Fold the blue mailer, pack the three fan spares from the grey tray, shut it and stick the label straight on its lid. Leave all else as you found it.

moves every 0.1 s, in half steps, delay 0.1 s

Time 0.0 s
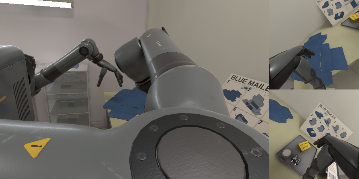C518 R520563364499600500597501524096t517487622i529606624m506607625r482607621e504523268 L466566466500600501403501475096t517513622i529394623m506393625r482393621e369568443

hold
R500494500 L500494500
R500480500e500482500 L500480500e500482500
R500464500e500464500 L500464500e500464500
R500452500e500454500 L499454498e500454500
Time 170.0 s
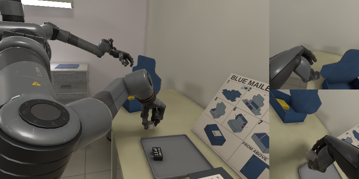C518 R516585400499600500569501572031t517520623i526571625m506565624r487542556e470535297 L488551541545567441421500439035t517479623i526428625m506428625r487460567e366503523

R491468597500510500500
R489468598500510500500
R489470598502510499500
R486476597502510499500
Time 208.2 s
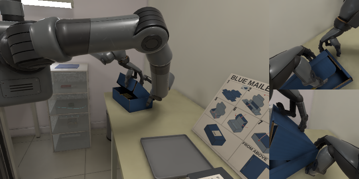C518 R523590468465591522539492592070t517503623i528590624m506590624r487541567e505499366 L499568478501600500414501449074t517499623i528409625m506409625r487460567e402516519

L492520493508500485500
L488522494509500482500
L488522493508498485500r500500501
R500500500 L488520494508498485500t501496500
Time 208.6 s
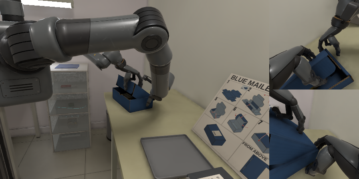C518 R523590468465591522539492592070t517503623i528590624m506590624r487541567e505499366 L498571477510599506414512450072t517498624i528409625m506409625r487460566e401518519

L490520494507500486500
L490520494504500489500
L490520494502500495500
L491518495500500500500
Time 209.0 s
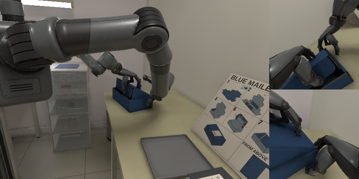C518 R523590468465591522539492592070t517503623i528590624m506590624r487541567e505499366 L496575476519598511416522451073t517497623i528408625m506407625r487459567e399523519

L494518496496500506500i500502500r500501500
L495518498490500516500t501498500i500503500m500504500
L497516499485500525500t500498500i500504500m500505500e513480498
L500514500482500533500e520480495
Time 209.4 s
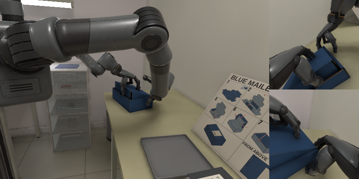C518 R522590468465591522539492592070t517503623i528590624m506590624r487541567e505499366 L495577475514599507415516450075t518497623i528407625m506405624r487460567e398523519

L501514502481500534500i500504500m500507501r500499500e518480496
L504520503480500532500e520486495
Ri500500501 L504522503483500530500t500494501m500508501e521496492
L501512502490500520500t499499500i500499500m500507501
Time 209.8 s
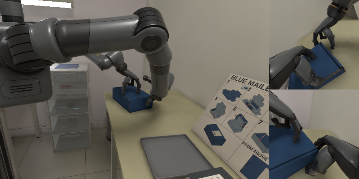C518 R523590468465591523539492592070t517503623i528590624m506590624r487541567e505499366 L495579476493600496414492449070t517496623i527411624m506408624r487460567e402519519

L495514498t499502500m500506501
Ri500499500 Li500497500
Lm500503501
R504498500t500503500i500502499m500497500 L497512499t500497500i500504500m500505500
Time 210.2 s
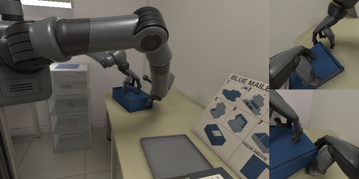C518 R522590468465591522538492592070t517503623i528590625m506590624r487541567e505499366 L495578476489599493415487449069t517497624i528410624m506413625r487459567e404518518

R518490496t500509500m500491500 L494488507497500504500t500491500i499510501m500508500
R530480488500498500500t500513500m500488500 L491462518500502500500t500488500i499514501m500512500
R529466477t500512500i500501500m500488500 L487452544502510495500t500488500i499513500m500512500
R520454468t500511500m500490500 L482462564504518494500t500489500i499511500m500512500
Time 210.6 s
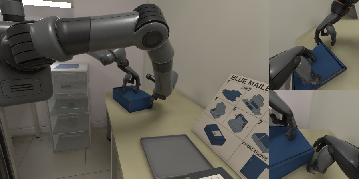C518 R527587467465591522538492592057t517513624i528592624m506580624r487541567e505497366 L494573478490599493414488451049t517488624i526421625m506423625r487459567e402517519

R518446463t500501500i500495501m500499500e492462469 L477476586503526492500t500490500i499513500m500512500e421472520
R517446461t500508499i499489500m500497499r500500498e491466462 L477488597502532490500t500491500i499511500m500505500e415472516
R520446457t500501500i499495500m500498500r500499500e491470458 L476492604502534490500t500490500i499507500m500505500e417474511
R519448460t500502500i499493500r500500501e492478460 L475492607503534492500t500498499i500503499m500503499r500500499
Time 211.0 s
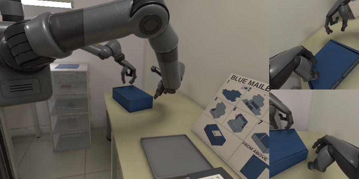C518 R531575458465591522538492592043t517521623i527585625m506575624r487541566e503489360 L489569498495600498405494470025t517476624i525435625m506435625r487459567e386511523

R510470475i499491500r500500501 L476490602505532491500t501491498i499507498m500507498r500500497
R504488489i499488500 L477492597504530489500t500497500i500501500m500501500r500501500
R500500500t500505499i500499499m500497499 L487496561501520493500t500495499i500502499m500502499r500501500
Rt501516497i500497499m500492498r500500497 Lt501488497i500505499m500505498r500500498
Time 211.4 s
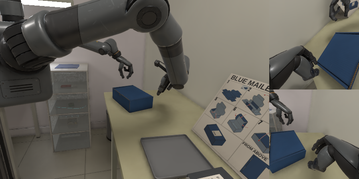C518 R533569454465591522538492592036t517521623i526575625m506572624r487540567e502485354 L484567519502600501400502492014t517469623i525439624m506439624r487460566e371506524

Rt500499500i500499500m500500501r500499500 L501500502t500501500i500499500m500499500r500500501
Rt500505499i499492500m500498500r500500499 Li500496501m500496501
Rt499491501i500497500m500504501r500500502 Lt499507502m500495502r500500502
Ri500499500
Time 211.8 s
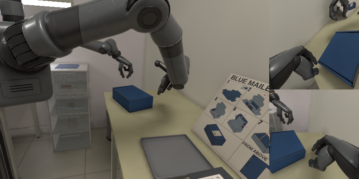C518 R533570454465591522538492592027t517527622i526572624m506569624r487540566e502486354 L484567520502600501400502493013t517468623i525438624m506438624r487460567e370506523

Rt500494501 L497500499
L496498495
hold
hold
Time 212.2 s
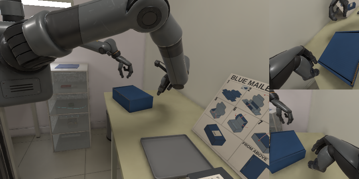C518 R533570454465591522538492592034t517521623i526572624m506571624r487540567e502486354 L484567520502600501400502493017t517470623i525437624m506437625r487460567e370506523

hold
R496498453504510489500e492506428
R490496405508520480500e477514363
R487492384511524477500
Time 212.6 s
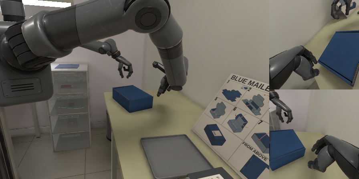C518 R533570448471592525542489590034t517521623i526572624m506572624r487540567e501486349 L484567521502600500400502493017t517470623i525437624m506437625r487460567e370506523

R485492390511522477500
R489496421509518482500
R496500449506512488500
R499502461503508492500
